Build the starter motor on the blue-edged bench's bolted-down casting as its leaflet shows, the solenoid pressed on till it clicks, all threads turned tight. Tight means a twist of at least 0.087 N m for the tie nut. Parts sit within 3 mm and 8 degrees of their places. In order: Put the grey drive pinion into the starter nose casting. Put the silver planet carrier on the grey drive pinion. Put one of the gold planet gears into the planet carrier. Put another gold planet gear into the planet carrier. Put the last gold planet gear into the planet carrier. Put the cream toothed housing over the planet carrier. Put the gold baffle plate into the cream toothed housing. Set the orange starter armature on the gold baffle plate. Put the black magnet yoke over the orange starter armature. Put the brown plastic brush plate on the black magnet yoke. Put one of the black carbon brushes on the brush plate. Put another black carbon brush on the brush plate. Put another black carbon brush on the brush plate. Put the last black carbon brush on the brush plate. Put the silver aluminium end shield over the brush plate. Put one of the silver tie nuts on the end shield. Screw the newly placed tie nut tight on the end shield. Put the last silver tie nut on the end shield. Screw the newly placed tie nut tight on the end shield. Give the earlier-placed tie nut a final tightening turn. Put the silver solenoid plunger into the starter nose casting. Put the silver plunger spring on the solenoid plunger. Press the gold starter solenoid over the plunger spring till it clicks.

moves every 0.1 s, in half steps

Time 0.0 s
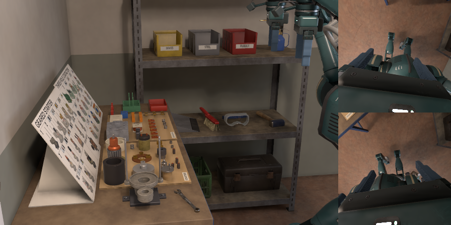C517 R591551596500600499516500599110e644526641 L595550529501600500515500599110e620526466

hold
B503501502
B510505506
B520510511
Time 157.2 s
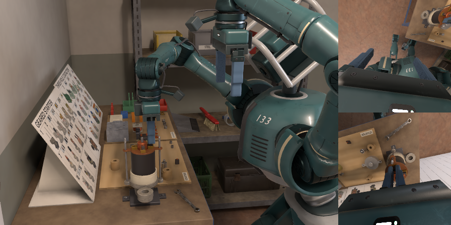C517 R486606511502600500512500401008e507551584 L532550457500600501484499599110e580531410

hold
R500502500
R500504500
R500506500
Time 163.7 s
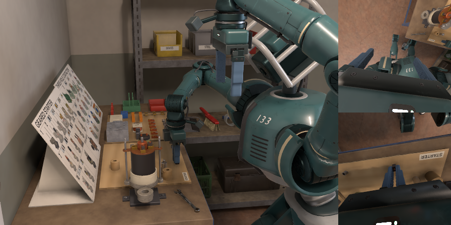C517 R505648566502600501520500402008e532581635 L532550457500600501484500599110e580531410

R498464498
R494438490
R490418480500502500500
R482410464
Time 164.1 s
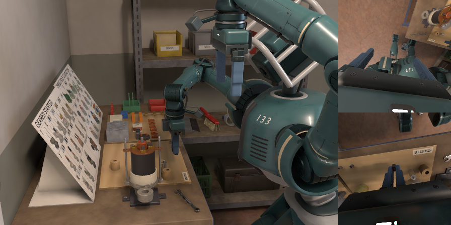C517 R504635564501600500520500402008e532577634 L532550457500600501484500599110e580531410

R474412452500502500500e464438458
R467418442500504500500
R463422436
R461428432500502500500
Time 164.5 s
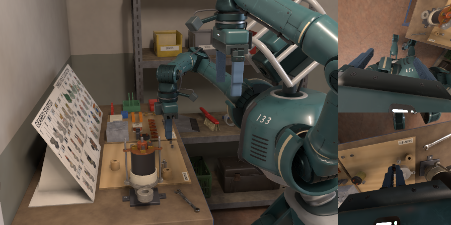C517 R497618552501600501518500402008e523564623 L532550457500600501484500599110e580531410

R459434428500502500500
R457436426500504500500
R457438426e469456422
R457438426498502500500e475458420
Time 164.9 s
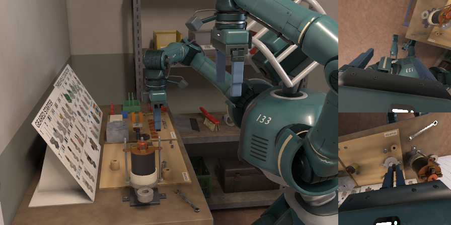C517 R488604537501600501515501401008e515554607 L532550457500600500484500599110e580531410

R457438426
R455442422500502500500
R453452420500504500500
R453482420
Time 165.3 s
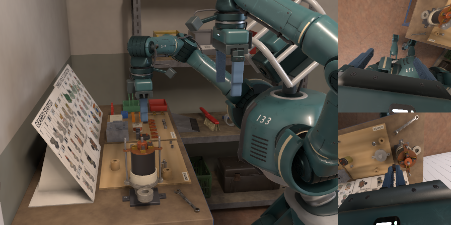C517 R479591520502600501514500401008e510548588 L532550457500600501484500599110e580531410

R457514428500502502500
R472546454500502502500
R488560482
R498550498
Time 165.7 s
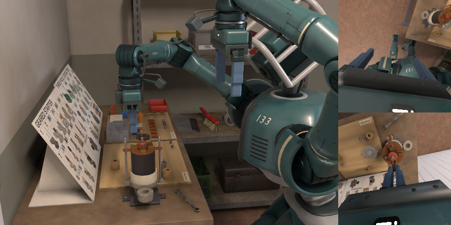C517 R473599510501600501512501401008e506551577 L532550456500600501484500599110e580531410

R500532502
R500514500
hold
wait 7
R500502500
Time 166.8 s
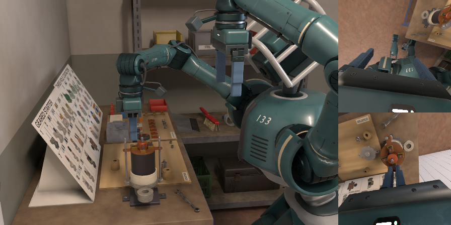C517 R473603510501600500512500401008e505553578 L532550457500600501484499599110e580531410

R498504500
R498508500
R500510500
R500512500
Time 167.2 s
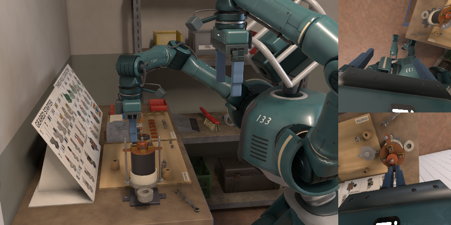C517 R473604510501600500512500401008e504553578 L532550457500600501484499599110e580531410

R500510500
R500508500
R500506500
hold
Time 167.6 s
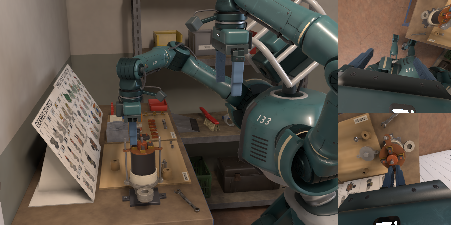C517 R473606510501600500512500401008e504554578 L532550457500600501484499599110e580531410

R500504500
hold
R500500500
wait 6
R500502500
R500504500
R500506500
hold
hold
hold
R500504502
hold
R502506500
R502504498
R500504498
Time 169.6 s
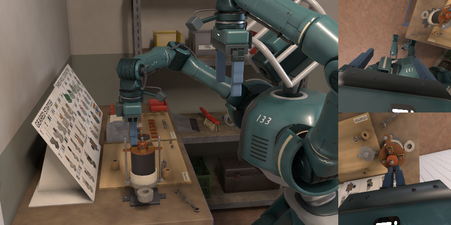C517 R473606510501600500512500401008e504554578 L532550457500600501484500599110e580531410

R498504498
R496506500
hold
R496504502
